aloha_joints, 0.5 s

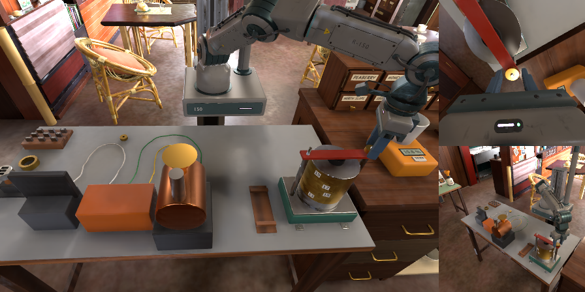R joints -15 54 49 58 -38 82 -9, 587 381 246, 0 -1 -100, -89 45 -1, 42. Torso joints 559. Base. Camera 998 -55 659, -72 7 -69, 7 100 3
[-0.257, 0.948, 0.849, 1.011, -0.670, 1.429, -0.149, 0.38, 0.559, 0.000, 0.000, 0.000]

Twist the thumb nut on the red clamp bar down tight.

[-0.203, 1.016, 1.031, 1.002, -0.822, 1.494, -1.154, 0.38, 0.560, 0.000, 0.000, 0.000]
